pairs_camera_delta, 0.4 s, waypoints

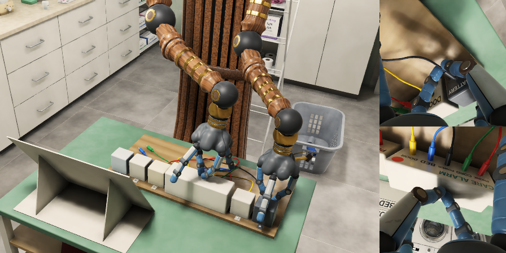R 43 151 1384, -22 87 43, 56 48 -68, 0, tips 0 -6 179, 126 0 173, 0 8 178, -115 0 177. L 272 236 1400, -10 89 45, 90 27 -34, 0, tips 0 8 179, 131 0 169, 1 -11 179, -133 0 168. Camera 1854, 5 -84 -55

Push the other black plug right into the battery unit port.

R: position x=-1 y=+10 z=+7 rotation rx=-0.2 ry=+0.1 rz=-0.1 thumb thumb_x=+0 thumb_y=+7 thumb_z=-3 index index_x=+3 index_y=+0 index_z=-2 middle middle_x=+0 middle_y=-9 middle_z=-5 ring ring_x=+0 ring_y=+0 ring_z=+0 | L: position x=-6 y=+5 z=-11 rotation rx=-0.1 ry=+0.0 rz=+0.1 grip=-1 thumb thumb_x=+0 thumb_y=-23 thumb_z=-15 index index_x=-13 index_y=+0 index_z=+7 middle middle_x=-1 middle_y=+33 middle_z=-23 ring ring_x=+14 ring_y=+0 ring_z=+8
